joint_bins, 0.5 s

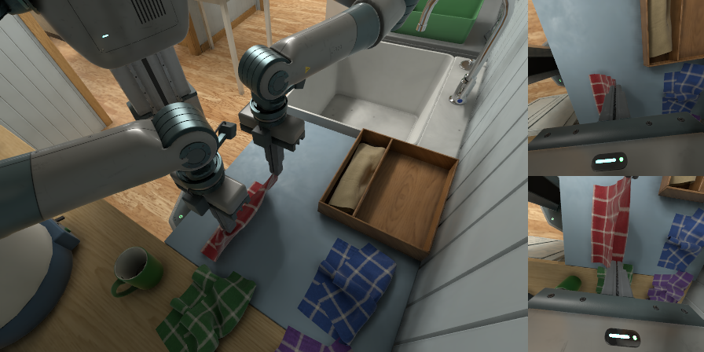R joints 81 23 -98 108 -102 82 -26, 529 -51 174, 0 0 -100, 92 38 0, 2. L joints 69 34 -88 123 70 -91 21, 462 119 160, 0 0 -100, 93 38 0, 2. Torso joints 881. Base. Camera 802 -78 669, -54 25 -81, 55 83 -11

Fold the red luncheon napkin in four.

121 116 121 96 124 116 111 6 121 130 125 100 120 143 101 5 128 128 128 128
